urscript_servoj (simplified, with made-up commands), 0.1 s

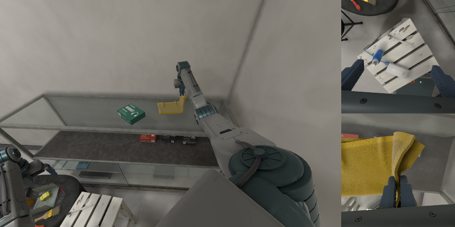R joints 56 39 54 19 -108 8, 672 -665 1155, 8 -11 -99, -55 -84 5, 6. L joints 44 0 63 0 -107 0, 725 239 990, 0 0 -100, 0 -100 0, 110. Torso joints 894. Camera 121 -60 1617, 58 -52 -62, -67 -75 0
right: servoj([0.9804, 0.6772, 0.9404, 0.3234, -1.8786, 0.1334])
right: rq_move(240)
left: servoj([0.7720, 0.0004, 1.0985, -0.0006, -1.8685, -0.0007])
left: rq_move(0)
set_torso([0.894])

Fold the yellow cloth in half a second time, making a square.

right: servoj([0.9994, 0.6411, 0.9514, 0.2693, -1.8910, 0.1372])
right: rq_move(243)
left: servoj([0.7706, -0.0005, 1.1020, -0.0018, -1.8703, -0.0002])
